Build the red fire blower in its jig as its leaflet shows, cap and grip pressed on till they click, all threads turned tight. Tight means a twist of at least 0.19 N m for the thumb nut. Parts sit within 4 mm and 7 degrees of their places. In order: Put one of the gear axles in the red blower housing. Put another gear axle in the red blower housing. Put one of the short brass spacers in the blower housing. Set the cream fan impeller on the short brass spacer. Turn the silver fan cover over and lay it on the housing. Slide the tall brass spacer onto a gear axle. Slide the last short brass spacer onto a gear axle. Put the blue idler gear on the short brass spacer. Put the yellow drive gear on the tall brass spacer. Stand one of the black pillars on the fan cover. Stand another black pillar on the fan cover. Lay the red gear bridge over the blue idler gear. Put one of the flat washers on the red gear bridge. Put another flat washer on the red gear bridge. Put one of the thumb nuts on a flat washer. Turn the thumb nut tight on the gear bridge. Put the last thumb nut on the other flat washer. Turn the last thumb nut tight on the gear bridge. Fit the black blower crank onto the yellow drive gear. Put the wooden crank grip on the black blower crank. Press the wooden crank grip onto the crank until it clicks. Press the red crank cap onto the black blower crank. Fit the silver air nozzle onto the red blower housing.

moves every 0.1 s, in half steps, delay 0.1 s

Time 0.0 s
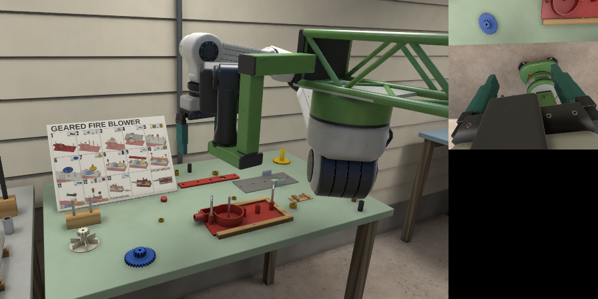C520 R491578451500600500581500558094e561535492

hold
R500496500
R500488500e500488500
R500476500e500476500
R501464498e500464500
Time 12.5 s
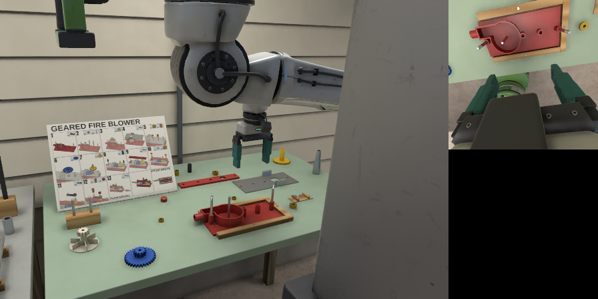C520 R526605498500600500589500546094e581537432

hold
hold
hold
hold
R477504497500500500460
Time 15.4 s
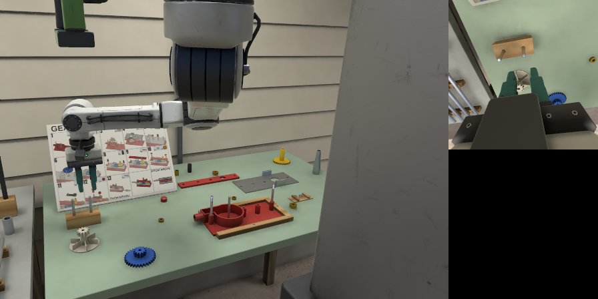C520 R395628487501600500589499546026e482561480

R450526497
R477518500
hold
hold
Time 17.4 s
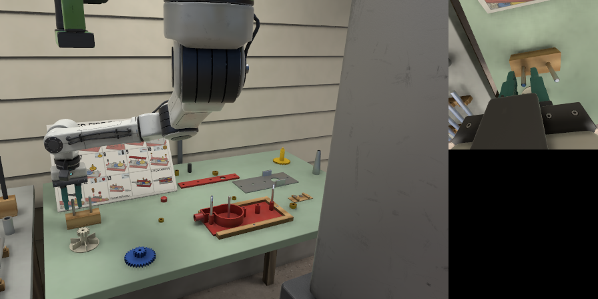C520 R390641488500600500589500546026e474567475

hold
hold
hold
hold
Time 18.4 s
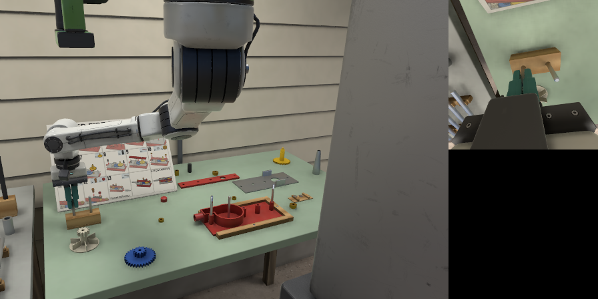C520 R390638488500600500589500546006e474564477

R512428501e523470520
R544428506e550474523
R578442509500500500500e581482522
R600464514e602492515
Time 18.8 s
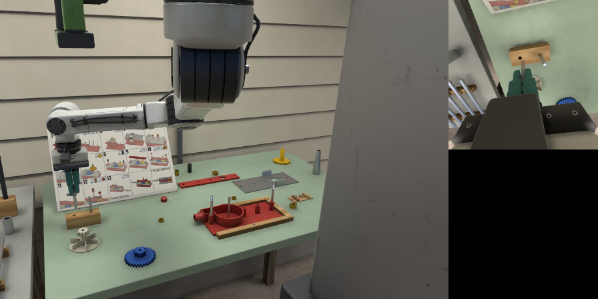C520 R399624489500600501589500546006e485559481

R609482515e606500506
R612496515e608504497
R615500514e608502490
R615502514e606500483
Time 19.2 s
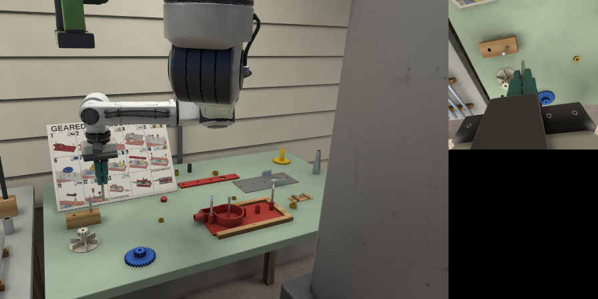C520 R419622492500600500589500546006e508560481

R613500516e603496478
R612500515e601494474
R612502515e597492468
R612502515e593490463
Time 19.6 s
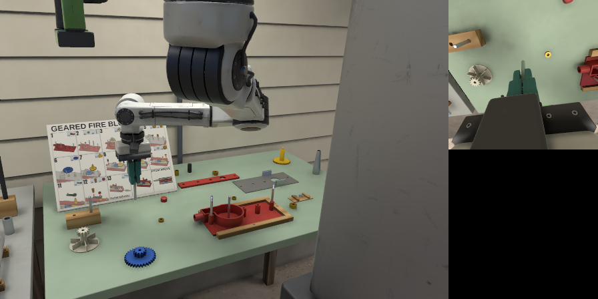C520 R443622495499600500589500546006e530559475

R612500515e593486457
R612500515e588484454
R611500516e582482452
R612500515
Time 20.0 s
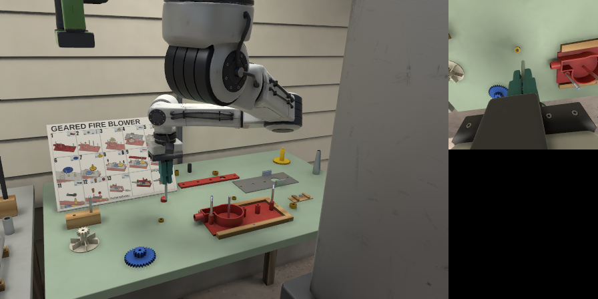C520 R467623499500600500589500546006e549556466

R612500515
R612500515
R612502515e561476446
R612500515e556474447
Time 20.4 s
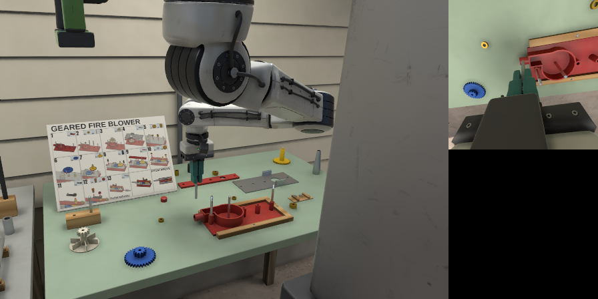C520 R490623502500600500589500546006e563552454

R613500516e550474448
R612500515
R608502514
R582512512
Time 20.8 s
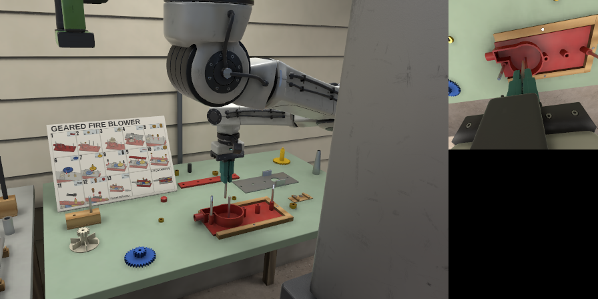C520 R514623505500600500589500546006e573547443

R554520508
R525516504
R510504500
hold
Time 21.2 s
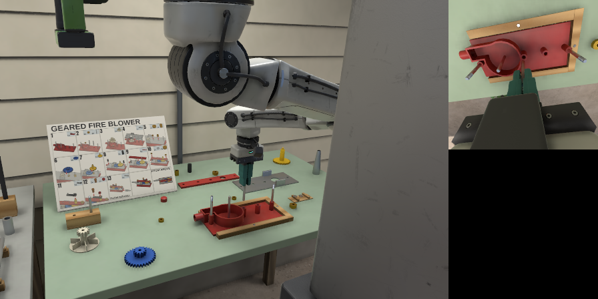C520 R524626507500600500589500546006e574548440

hold
hold
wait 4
R497514500
R497526500501500498500
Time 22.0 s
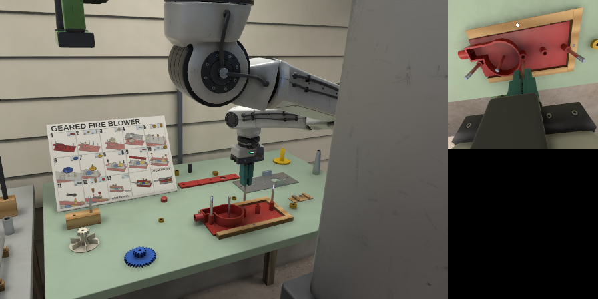C520 R524627507500600500589500546006e574548440

R497528500
R500520500
R500514500
R500510500e498496506
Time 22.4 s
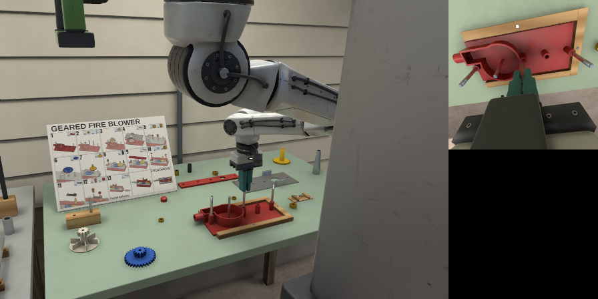C520 R523632507501600501589499546006e573551440

R500506500e499496504
R501508498
R501526498
R500542500
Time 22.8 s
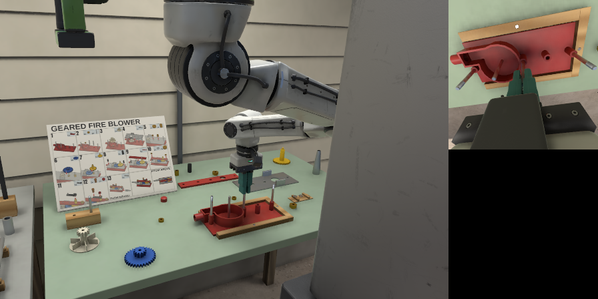C520 R524635507501600501589499546006e573552440

R497536500
R500516500
R500506500
R500506500
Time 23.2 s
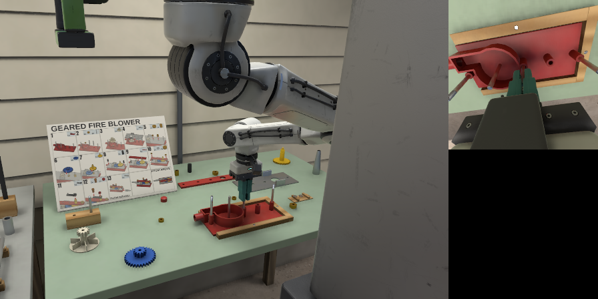C520 R524640507501600501589499546006e571555440

hold
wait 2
R500500500500500500510
R500500500500500500508
hold
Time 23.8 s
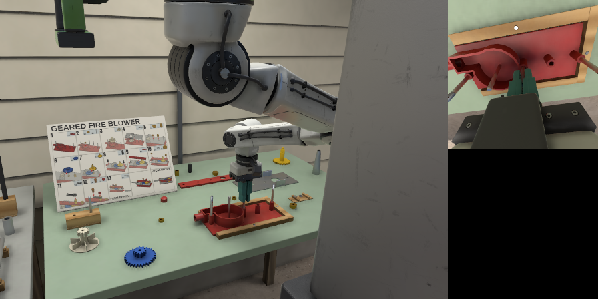C520 R524641507501600501589499546006e571556440

hold
hold
hold
hold
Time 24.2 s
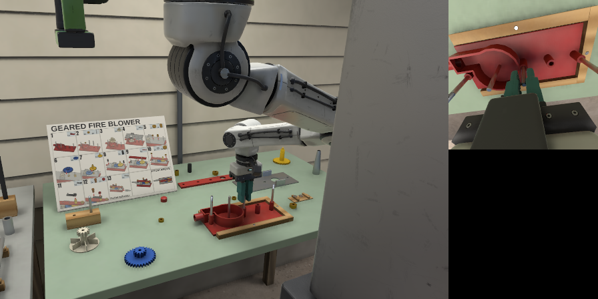C520 R523641507501600501589499546014e571556440

hold
hold
hold
hold
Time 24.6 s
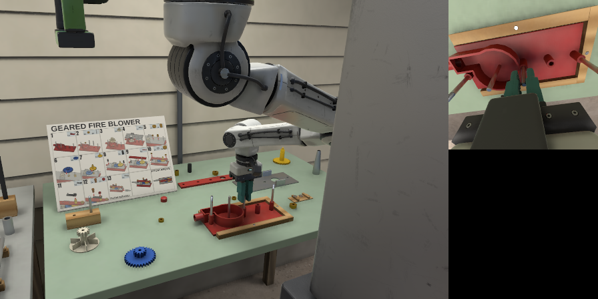C520 R523641507501600501589499546014e571556440

hold
R500484500
R496468499500500500511
R480454497
R458450496
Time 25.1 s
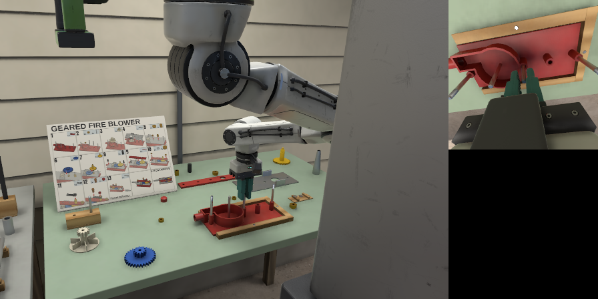C520 R523637507501600501589499546014e572553441

R428462493e483492532
R404482490e469506544
R394494487e460516550
R391498488e454520550
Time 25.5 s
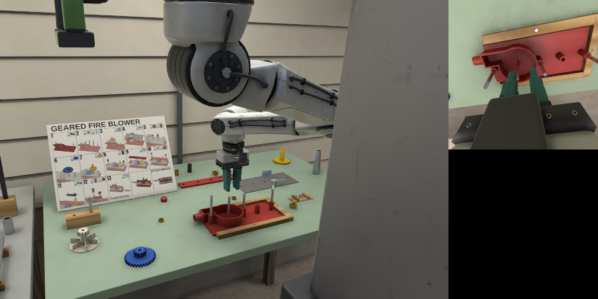C520 R507630505501600501589499546025e567554449

R393498489e448520551
R393498489
R393496489
R393496489499500502500
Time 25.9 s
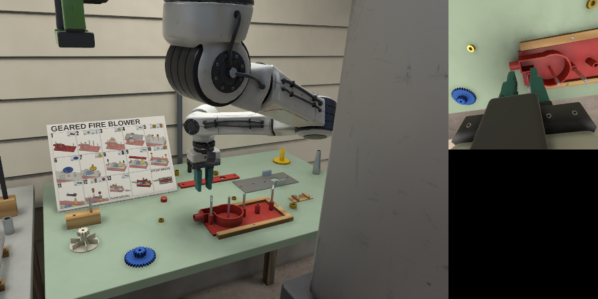C520 R484630503501600501589499546025e555558460

R393498489e430516549
R394498487e425514549
R394496487e420514545
R393496489e417514540
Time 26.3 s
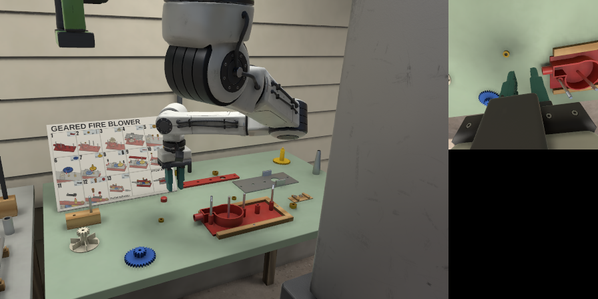C520 R459629500501600500589500546025e539562470

R393498489e412512536
R393498489e409510534
R393496489e407506530
R393496489e405504526
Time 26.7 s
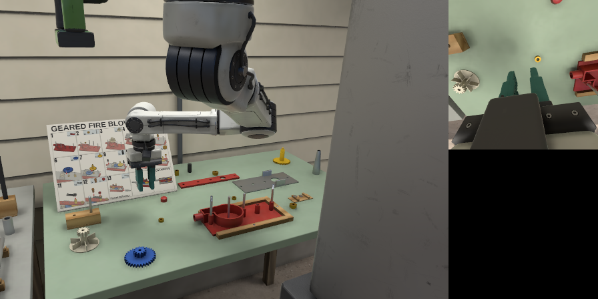C520 R436629497501600500589500546025e519564477

R394498487e404500520
R394498487e402498516
R393496489e400496509
R397500490e404494505
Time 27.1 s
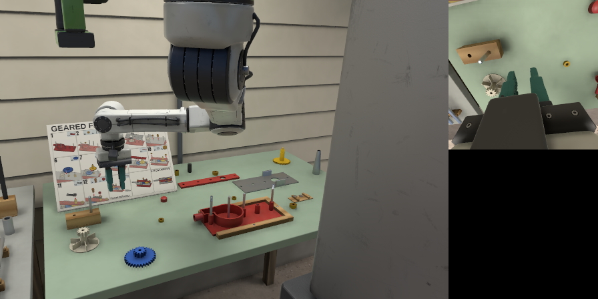C520 R417629495501600500589500546025e498563480

R420508492
R449518494
R477514497
hold
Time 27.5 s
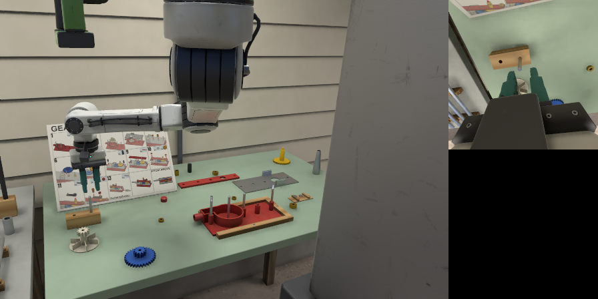C520 R402631493501600500589500546025e486563480

hold
hold
R500500500
R500508500
R500524500
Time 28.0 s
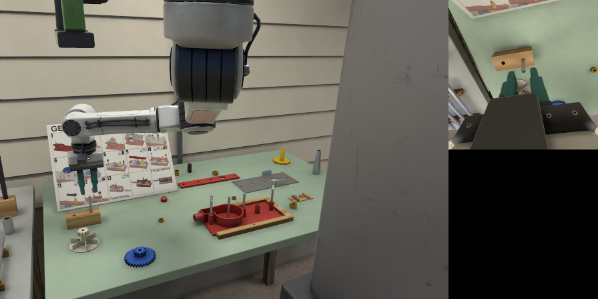C520 R401631493500600500589500546025e486564479

R500538500
R500542500
R501536498
R501522498
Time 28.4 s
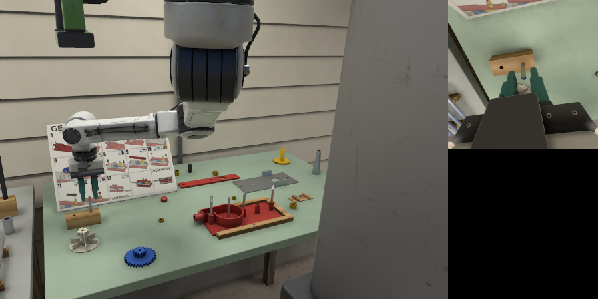C520 R401639493500600500589500546025e485568477

R500512500
hold
hold
hold
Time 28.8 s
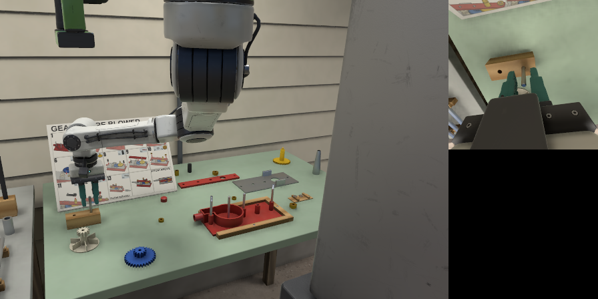C520 R401641493500600500589500546025e484568477

hold
hold
R501498498
hold
hold
hold
R500500500500500500474
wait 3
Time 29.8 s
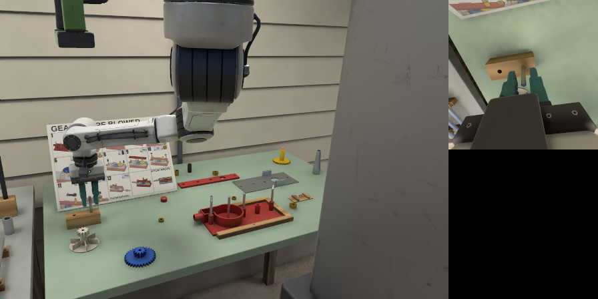C520 R402641493500600500589500546015e484568477

hold
hold
hold
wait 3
R501484498e505488506
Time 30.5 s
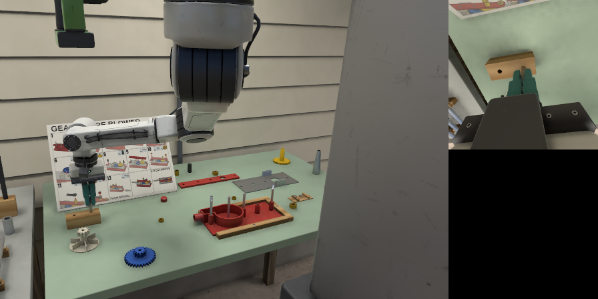C520 R402641493500600500589500546006e484568477

R503466500
R512446501
R525440504
R563454510e563482513
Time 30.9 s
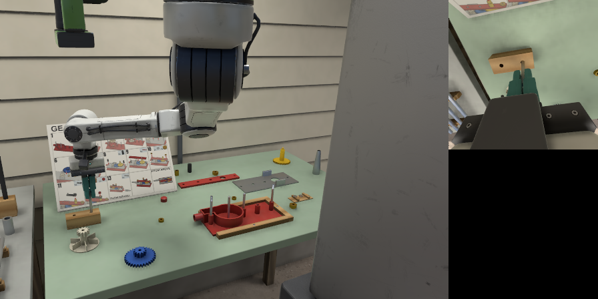C520 R404632493500600500589500546007e488565479

R592474515e591490506
R609488515e605498497
R610492514e604500489
R609494515e603498483
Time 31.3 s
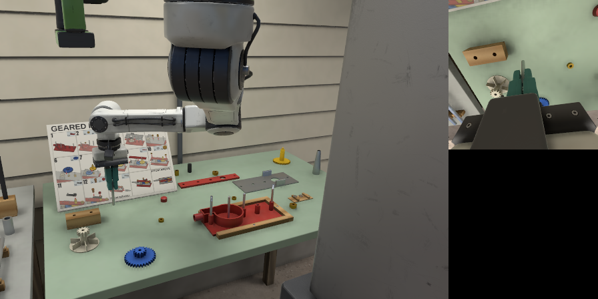C520 R425628497500600500589500546006e509563479

R611496516e599494480
R612496515e598492474
R610494514e593488470
R609494515e591486466
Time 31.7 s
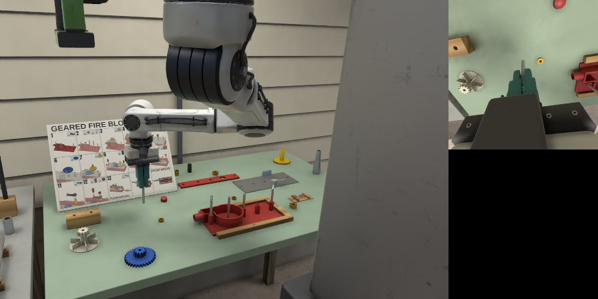C520 R448627500500600500589500546006e530562474

R609494518e587486461
R611494516e581484459
R610494514e580480455
R610494514e575478454
